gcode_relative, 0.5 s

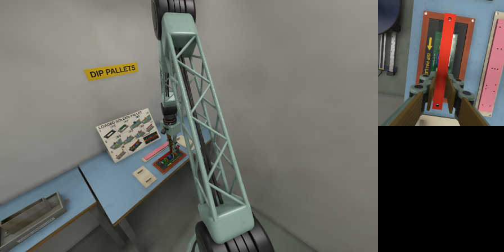R 622 -331 94, 0 0 -100, 100 2 0, 21. Base. Camera 38 144 803, 55 -62 -56, -75 -66 0

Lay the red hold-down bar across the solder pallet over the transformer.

G91 G1 X0.0 Y0.0 Z-5.5 A-0.4 B0.5 C-0.4 S15.4
